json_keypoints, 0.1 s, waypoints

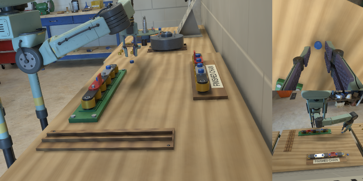R 504 408 54, 0 0 -100, 90 44 0, 32. Base. Camera 933 -1031 380, -26 90 -33, 96 25 -9
{"arm": {"points": [503.6, 407.8, 173.9, 480.2, 396.2, 53.9, 527.1, 419.1, 53.9]}, "base": [0.0, 0.0, 0.000]}

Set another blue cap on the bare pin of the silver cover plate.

{"arm": {"points": [504.5, 407.5, 150.6, 481.1, 395.8, 30.6, 528.0, 418.7, 30.6]}, "base": [0.2, 0.1, 0.000]}
